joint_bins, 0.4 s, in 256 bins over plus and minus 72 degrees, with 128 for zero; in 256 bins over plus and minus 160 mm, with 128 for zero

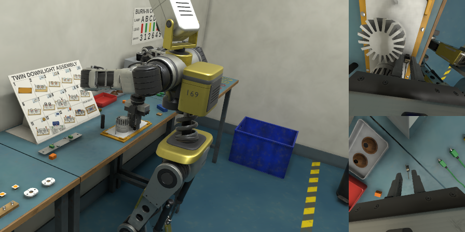R joints 56 60 -49 51 -112 79 21, 489 -586 89, 13 -9 -99, -59 -81 0, 24. L joints 75 -12 -107 90 -105 77 14, 268 -130 32, 0 0 -100, -100 3 0, 17. Torso joints 440. Base. Camera -421 1150 713, 33 -86 -38, -90 -41 13

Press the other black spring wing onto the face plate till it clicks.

124 125 127 123 128 121 127 56 141 136 142 142 140 139 130 40 128 128 128 128
